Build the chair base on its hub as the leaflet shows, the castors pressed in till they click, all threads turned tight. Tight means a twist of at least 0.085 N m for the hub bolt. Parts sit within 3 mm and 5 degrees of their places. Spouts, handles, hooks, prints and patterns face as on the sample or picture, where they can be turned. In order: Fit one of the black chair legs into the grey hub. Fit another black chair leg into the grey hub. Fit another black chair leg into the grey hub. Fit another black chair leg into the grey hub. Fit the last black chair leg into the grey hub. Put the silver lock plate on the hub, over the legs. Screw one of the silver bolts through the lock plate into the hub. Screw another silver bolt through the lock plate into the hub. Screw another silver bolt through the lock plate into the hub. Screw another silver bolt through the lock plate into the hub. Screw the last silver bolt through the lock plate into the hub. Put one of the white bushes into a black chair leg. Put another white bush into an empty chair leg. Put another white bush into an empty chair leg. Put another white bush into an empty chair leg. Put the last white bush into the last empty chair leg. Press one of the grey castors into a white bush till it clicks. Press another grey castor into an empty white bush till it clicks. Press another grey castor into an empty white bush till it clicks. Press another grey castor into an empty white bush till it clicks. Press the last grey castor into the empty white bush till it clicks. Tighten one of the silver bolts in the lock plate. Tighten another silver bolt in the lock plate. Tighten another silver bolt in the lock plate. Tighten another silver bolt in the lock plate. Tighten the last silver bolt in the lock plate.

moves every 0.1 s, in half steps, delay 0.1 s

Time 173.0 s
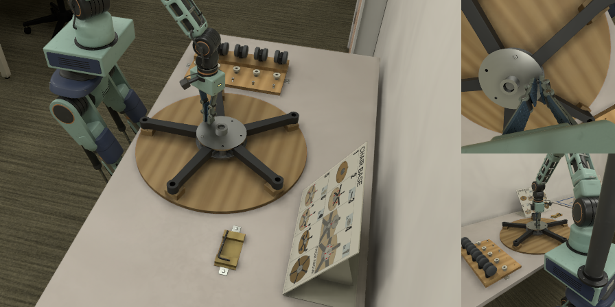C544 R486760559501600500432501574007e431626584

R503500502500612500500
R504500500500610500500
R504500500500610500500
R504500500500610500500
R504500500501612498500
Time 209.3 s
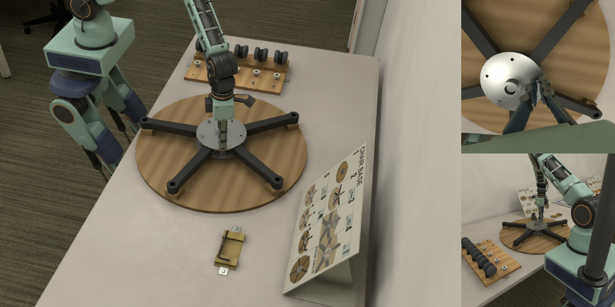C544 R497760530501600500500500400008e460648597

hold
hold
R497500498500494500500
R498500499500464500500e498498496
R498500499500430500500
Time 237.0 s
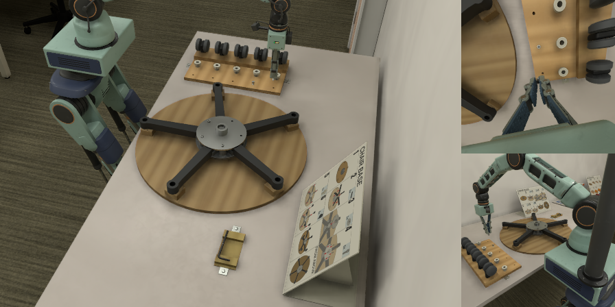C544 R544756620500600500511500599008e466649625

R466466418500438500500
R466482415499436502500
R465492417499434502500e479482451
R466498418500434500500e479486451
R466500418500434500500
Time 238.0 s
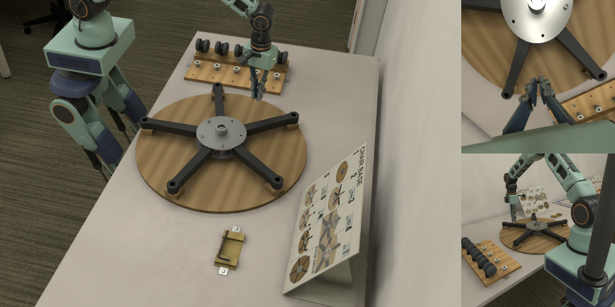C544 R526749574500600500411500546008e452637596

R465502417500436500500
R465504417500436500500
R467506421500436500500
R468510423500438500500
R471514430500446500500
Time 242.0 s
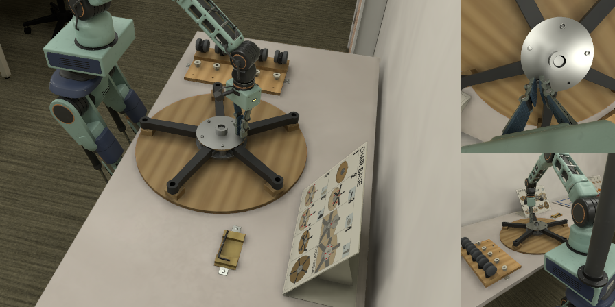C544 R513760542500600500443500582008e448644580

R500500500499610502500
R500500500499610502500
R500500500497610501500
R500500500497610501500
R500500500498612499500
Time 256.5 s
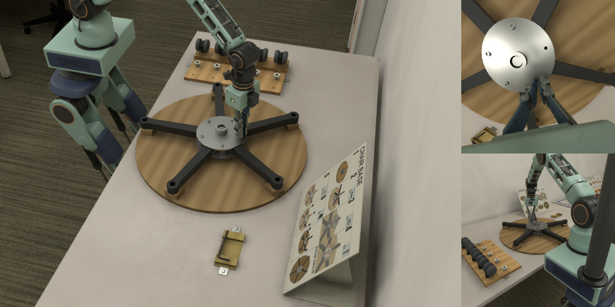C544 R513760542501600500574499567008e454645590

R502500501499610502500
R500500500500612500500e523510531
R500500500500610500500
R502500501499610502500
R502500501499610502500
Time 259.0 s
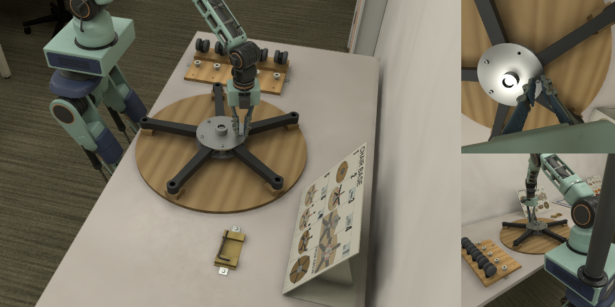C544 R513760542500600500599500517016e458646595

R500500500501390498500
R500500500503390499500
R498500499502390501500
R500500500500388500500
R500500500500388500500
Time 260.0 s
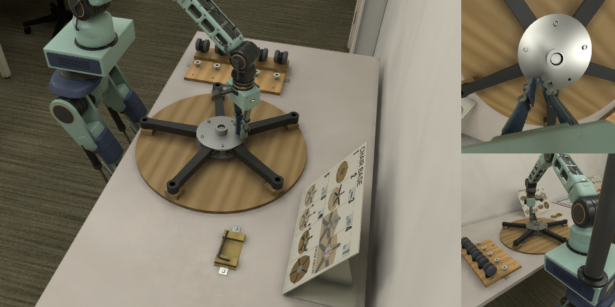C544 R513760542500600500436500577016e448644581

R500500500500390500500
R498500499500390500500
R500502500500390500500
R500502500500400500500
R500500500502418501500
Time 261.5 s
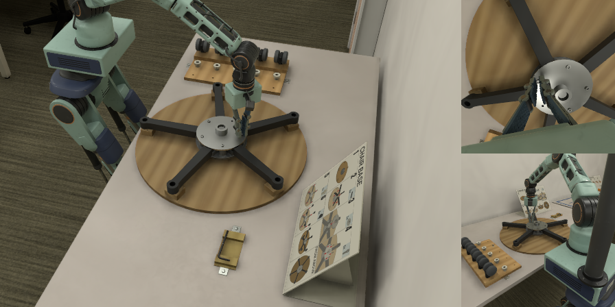C544 R513760542500600500411500455008e442647571

hold
R499500502500534500500
R499500502500572500500
R499500502500594500500
R499500502500604500500
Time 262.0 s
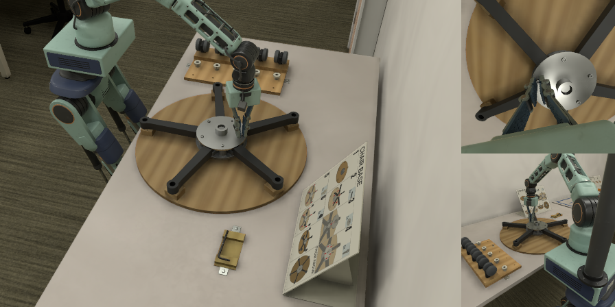C544 R513760542500600500401500489008e443646573

R499500502499610502500
R502500501499612502500
R502500501499610502500
R502500501500610500500
R502500501500612500500e522496533
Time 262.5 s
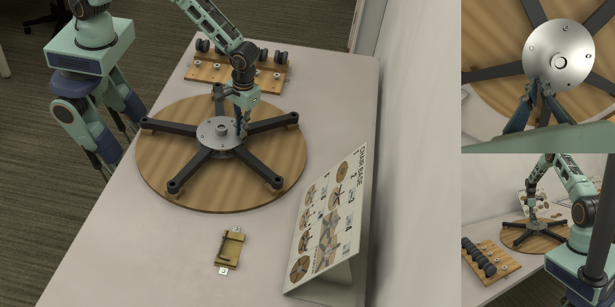C544 R513760542500600500439500579008e448645579

R502500501500610500500
R502500501499610502500
R502500501499610502500
R502500501499610502500
R502500501500610500500
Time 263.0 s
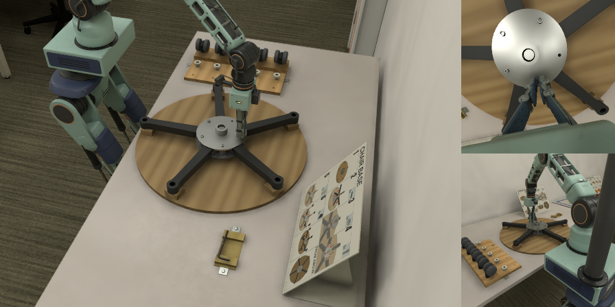C544 R513760542500600500538500592008e453644587

R502500501500612500500
R502500501500610500500
R502500501499610502500
R502500501499610502500
R500500500500612500500
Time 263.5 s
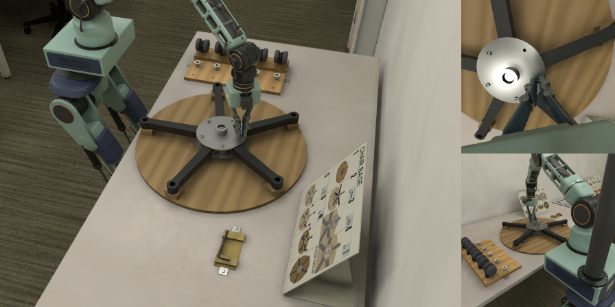C544 R513760542500600500599500513008e458646594

R500500500500610500500
R500500500499610502500
R500500500499610502500
R500500500499612502500
R500500500499608502500
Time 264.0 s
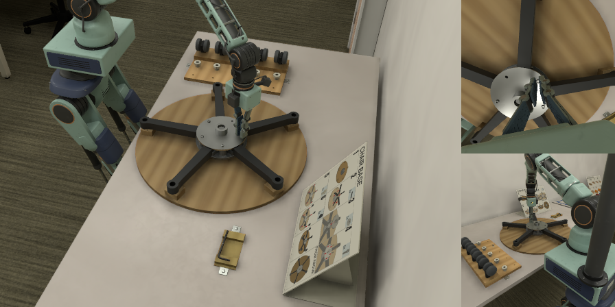C544 R513760542500600501561500421008e462649601

R500500500499598502500
R500500500499584502510
R499500502500550500508e511512516
hold
R500500500
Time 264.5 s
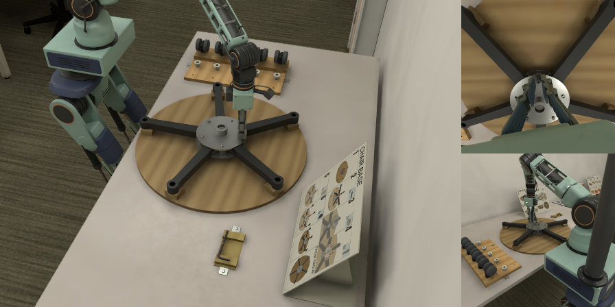C544 R513760542501600501494501400016e466653606

R501500498499494502500
R500500500499464502500
R497500501500430500500
R498500499501406498500
R501500498501394498500
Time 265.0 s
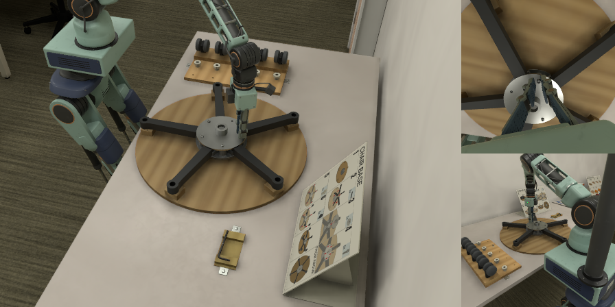C544 R513760542500600500530500405016e465652605

R500500500500390500500
R500498500500390500500
R500498500500390500500
R500500500500390500500
R500500500501390498500
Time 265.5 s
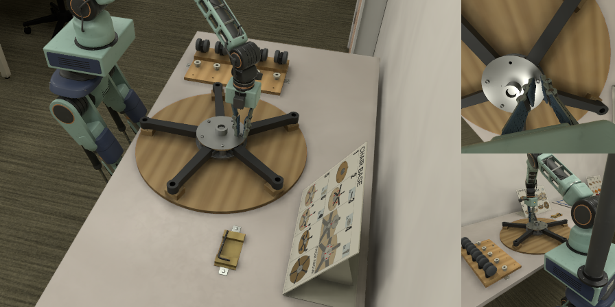C544 R513760542500600500598500478016e460648598

R500500500501390498500
R498500499500390500500
R500500500500390500500
R500500500500390500500
R500500500500390500500
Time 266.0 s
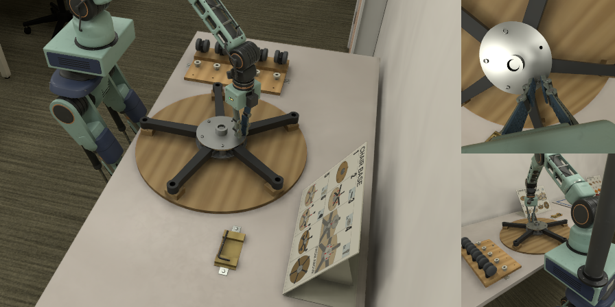C544 R513760542500600500568500573016e455645591

R500500500502388501500
R500500500502390501500
R500500500501390498500
R500500500501390498500
R498500499500390500500
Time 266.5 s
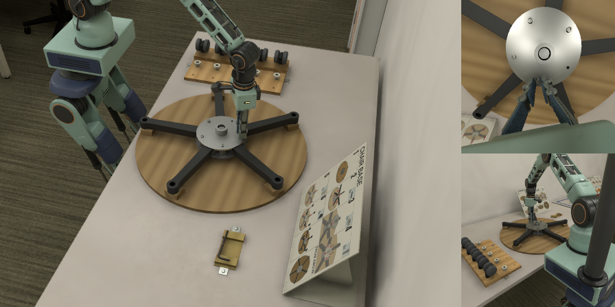C544 R513760542500600500471500596016e450644584

R500502500500390500500
R500502500500390500500
R500500500500390500500
R500500500500388500500
R500500500501390498500
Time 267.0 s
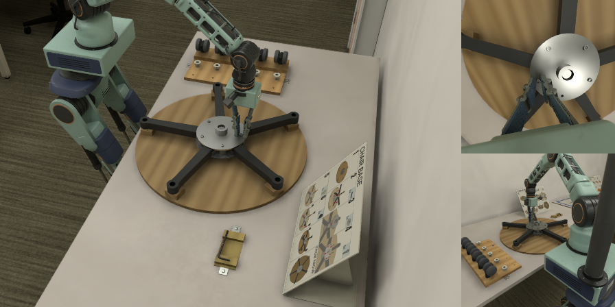C544 R513760542500600500403500522016e446645576

R500500500503402499500
R500500500500416500500
R500500500500450500500
R500500500500482500500
R500500500
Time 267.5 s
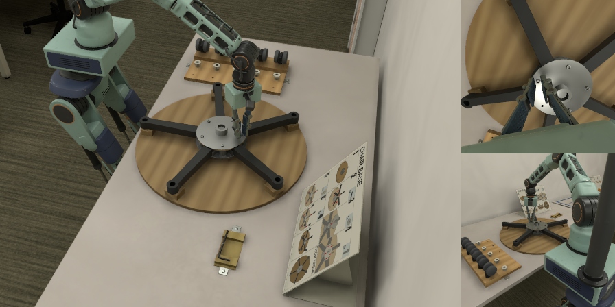C544 R513760542500600500412500453016e442647571

R500500500500500500484
R500500500
hold
hold
hold
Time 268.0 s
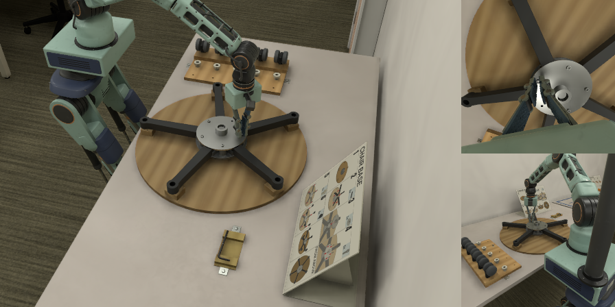C544 R513760542500600500412500453008e442647571

hold
hold
hold
R500500500500536500500
R499500502500572500500
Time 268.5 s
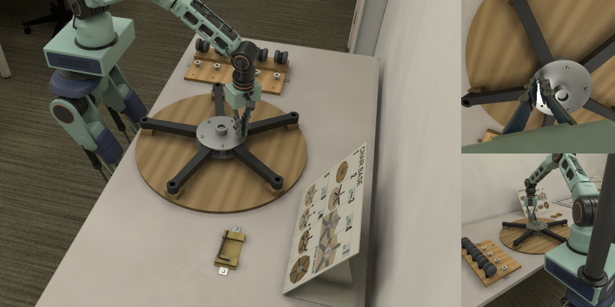C544 R513760542500600500410500456008e442647571

R499500502500594500500
R499500502500604500500e521492530
R500500500500610500500
R502500501499612502500
R502500501499610502500
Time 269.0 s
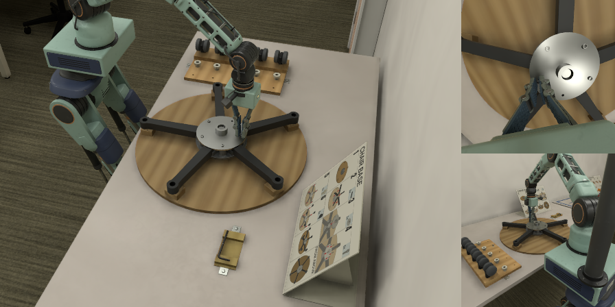C544 R513760542501600500411500546007e446645577

R502500501499610502500
R502500501500610500500
R502500501500610500500
R502500501499610502500
R502500501499610502500
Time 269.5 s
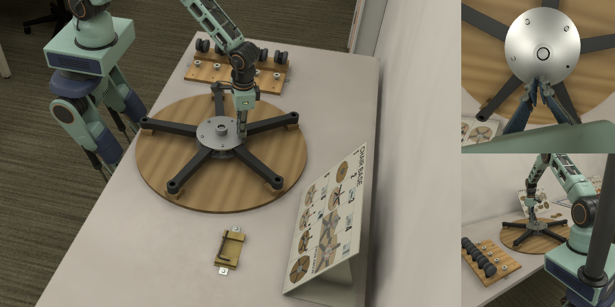C544 R513760542500600500495500600008e451644584

R502500501500612500500
R502500501500610500500
R502500501500612500500
R502500501500610500500
R502500501499610502500
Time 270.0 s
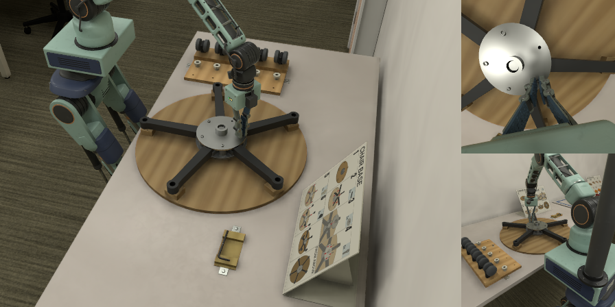C544 R513760542500600500585499553007e456645591

R502500501499610502500
R500500500500610500500
R500500500500610500500
R500500500499610502500
R500500500499610502500
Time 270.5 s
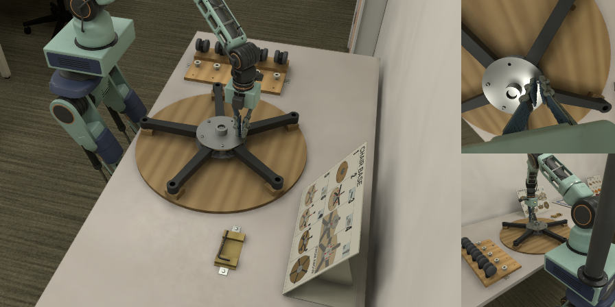C544 R513760542500600501589500454008e460648598

R500500500499612502500
R500500500500486500500
hold
hold
hold
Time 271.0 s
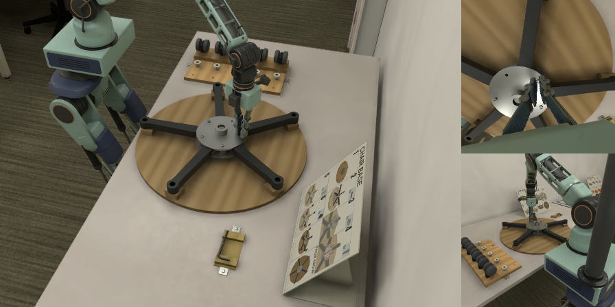C544 R513760542500600500574500433008e462649600

hold
R500500500500506500500
R500500500500512500500
R500500500500516500500
R498500499500516500500
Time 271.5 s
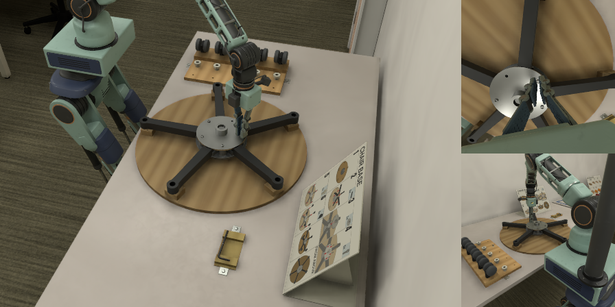C544 R513760542500600500571500429008e462649600

R498500499500516500500
R498500499500516500500
R500500500500512500500
hold
hold
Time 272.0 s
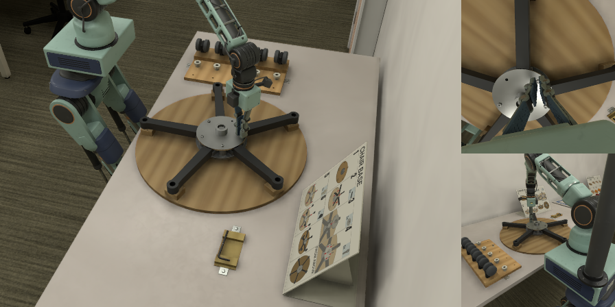C544 R513760542501600500562500422008e462649601

R500500500500506500500
R498500499500512500500
R500500500500514500500
R500500500500514500500
R500500500499514502500
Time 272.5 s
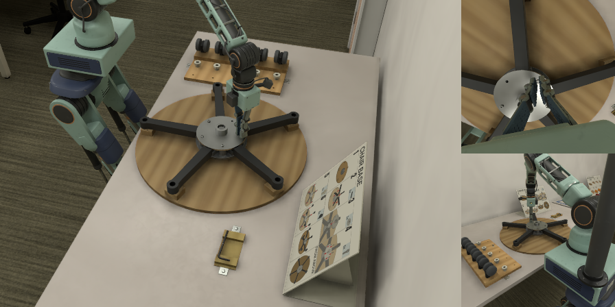C544 R513760542501600500557500418008e462649601

R500500500499514502500
R500500500500514500500
R498500499501514498500
R500500500500510500500
hold
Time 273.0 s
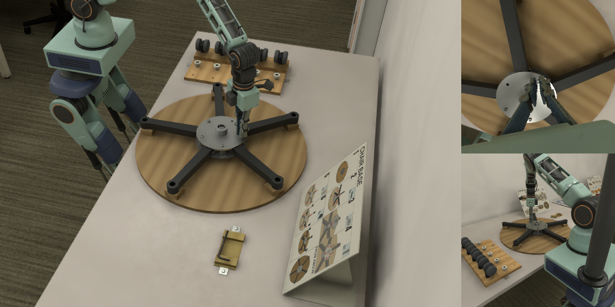C544 R513760542501600500548500412008e463650602

hold
R500500500500502500512
hold
hold
hold
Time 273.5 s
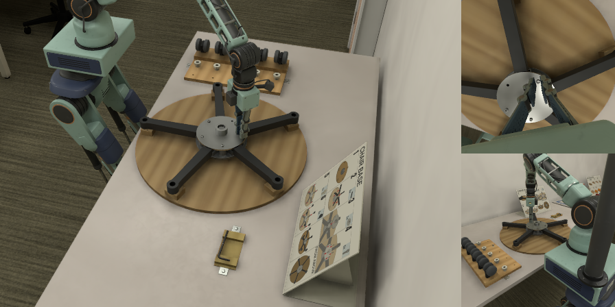C544 R513760542500600500546500411019e463650602

R500498500500500500506
R499486502500498500500
R500474507500494500500
R505470529500478500500
R508476552500460500500
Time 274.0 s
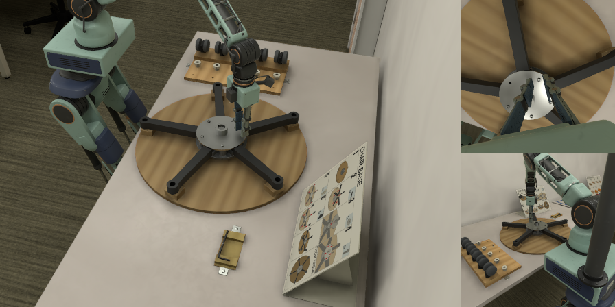C544 R513757543500600500550500413026e462648603

R512482571500446500500
R514488579500438500500
R514492584500434500500
R514496584500434500500
R514498584502434501500
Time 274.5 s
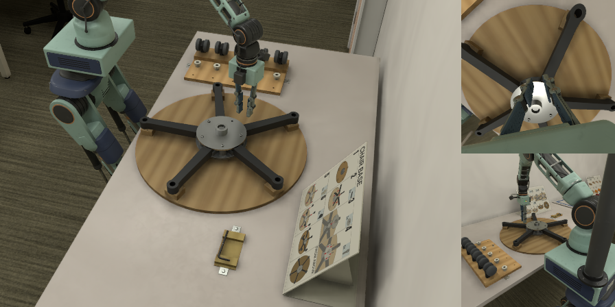C544 R516753564501600500588499452026e459639612

R514500584501434503500
R514500584500436500500
R514500584500434500500
R512500583500434500500
R515500582502434501500
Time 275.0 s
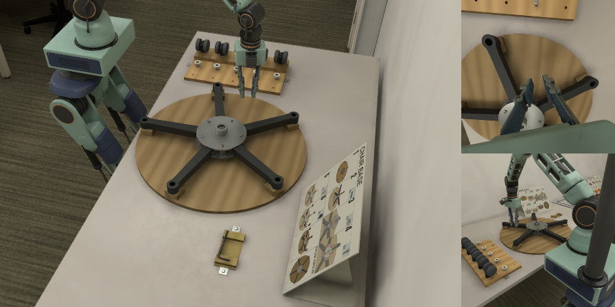C544 R520753587500600499599500513026e456634620

R515500582502436501500
R515500582500436500500
R514502584500436500500
R514506584501436498500
R515516585503434499500
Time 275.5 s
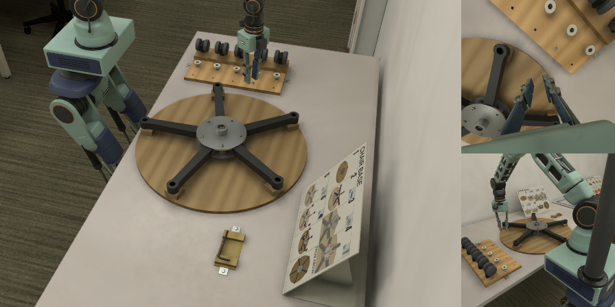C544 R524753610500600499573500569026e454632626

R513526581502436501500
R513542574500444500500
R511556561500452500500
R506552536500472500500
R503540514501488498500
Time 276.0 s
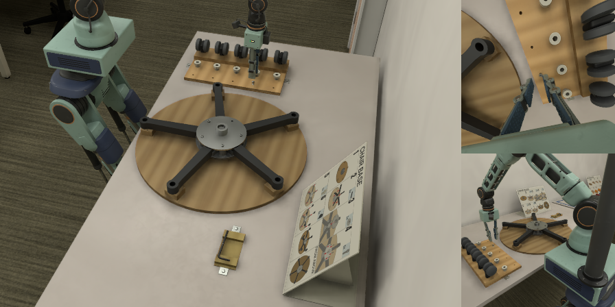C544 R527764629500600500528500596026e458637631

R501520503
hold
R500500500
hold
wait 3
R500512500500500500492
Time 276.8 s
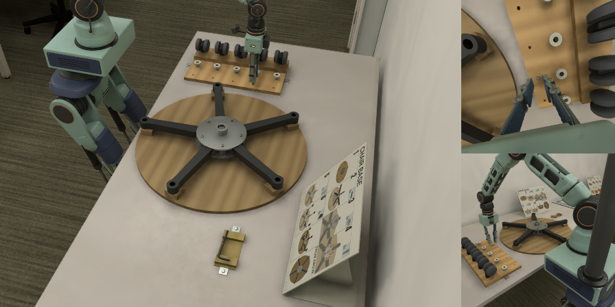C544 R527767630501600500526500597026e460640631

R500524500
R500526500
R500518500
R500508500
R500504500
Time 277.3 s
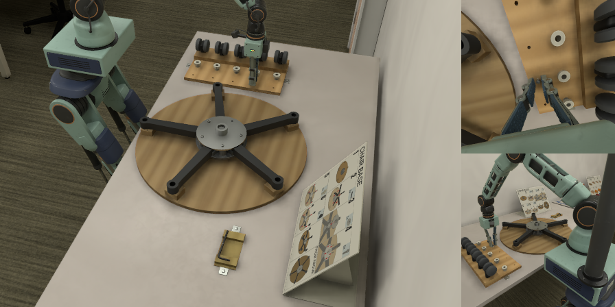C544 R527772630501600500526500597018e462642631

R500502500500500500482
hold
hold
hold
hold
